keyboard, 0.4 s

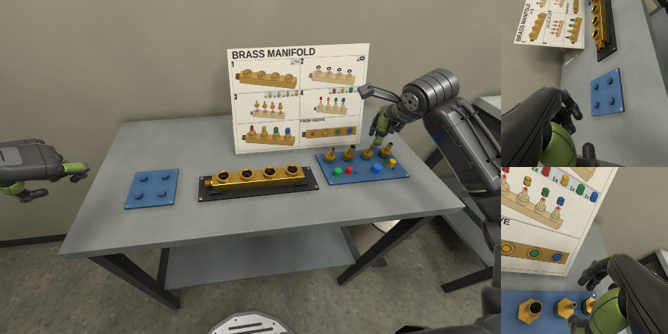R 362 385 467, 0 100 0, 39 0 92, 44, tips 15 17 124, 24 76 125, 6 77 125, -10 41 66, -21 39 60. L -368 324 245, -22 93 30, -80 0 -61, 22, tips 17 -21 106, 17 -73 107, 6 -43 74, -10 -40 66, -21 -39 60. Base. Head -7 47. Camera 1346, 0 74 68, 100 0 0

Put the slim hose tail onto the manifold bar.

R> f22 s1
